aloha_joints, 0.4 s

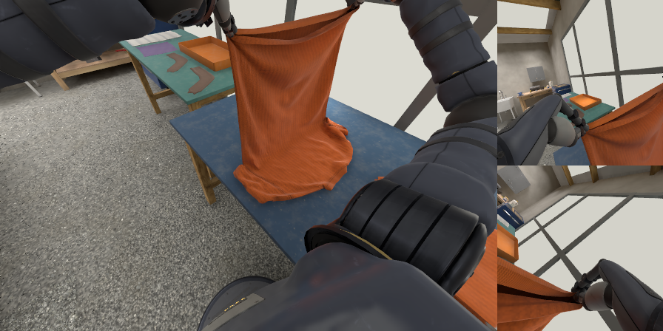R joints 161 90 -128 85 47 -47 20, 523 -722 1232, 53 -52 -67, 66 -24 71, 0, tips 14 41 125, 23 49 125, 7 51 126, -10 43 56, -22 42 51. L joints 112 -3 -75 91 46 -68 98, 484 -259 1233, 32 -60 -73, -85 16 -50, 0, tips 12 -43 123, 22 -43 123, 7 -54 126, -10 -43 56, -22 -42 51. Torso joints 616. Base. Head -35 50. Camera 113 -45 1323, 53 -37 -77, -57 -82 0
[1.958, -0.056, -1.313, 1.591, 0.811, -1.194, 1.715, 0.00, 0.012, -0.043, 0.123, 0.022, -0.043, 0.123, 0.007, -0.054, 0.126, -0.010, -0.043, 0.056, -0.022, -0.042, 0.051, 2.806, 1.579, -2.228, 1.478, 0.815, -0.821, 0.344, 0.00, 0.014, 0.041, 0.125, 0.023, 0.049, 0.125, 0.007, 0.051, 0.126, -0.010, 0.043, 0.056, -0.022, 0.042, 0.051, 0.616, 0.000, 0.000, 0.000, -0.611, 0.873]

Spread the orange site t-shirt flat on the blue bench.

[1.981, -0.078, -1.292, 1.665, 0.808, -1.276, 1.777, 0.00, 0.020, -0.075, 0.106, 0.018, -0.032, 0.118, 0.005, -0.037, 0.117, -0.011, -0.043, 0.056, -0.021, -0.042, 0.051, 2.926, 1.693, -2.193, 1.558, 0.820, -0.933, 0.207, 0.00, 0.019, 0.077, 0.106, 0.019, 0.033, 0.117, 0.004, 0.034, 0.116, -0.010, 0.044, 0.056, -0.021, 0.041, 0.051, 0.616, 0.030, 0.000, 0.007, -0.611, 0.873]
